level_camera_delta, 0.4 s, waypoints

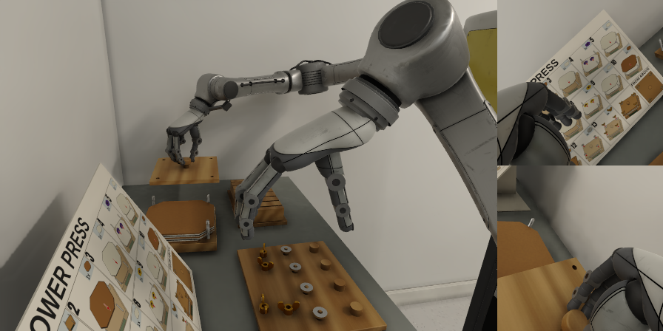R -185 302 909, -1 100 1, -79 0 -62, 21, tips 15 28 134, 26 64 135, 6 65 135, -11 46 61. L 63 197 357, 0 100 0, 100 0 5, 104, tips 9 10 133, 25 -112 135, 6 -113 135, -11 -113 131. Base. Camera 454, 1 33 94, 100 -2 0

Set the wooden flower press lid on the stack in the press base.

R579497434499503498485t501521494i498490497m500490495r500500500 L500500500500500500500 B500500500
